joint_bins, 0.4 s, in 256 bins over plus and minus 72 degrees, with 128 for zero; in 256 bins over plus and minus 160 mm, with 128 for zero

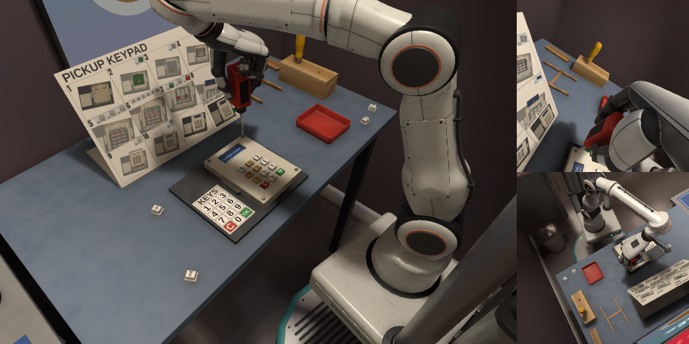R joints -26 15 80 -79 127 67, 569 105 1051, 0 -1 -100, 3 -100 1, 36, tips 20 38 176, 34 95 178, 10 94 178, -14 61 79, -31 60 72. Torso joints 380. Base. Camera -52 531 1542, 54 -43 -73, -61 -79 1

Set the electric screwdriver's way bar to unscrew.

130 135 118 117 149 127 39 129 129 128 128 128 128 128 128 128 128 128 128 128 128 128 128 128 128 128
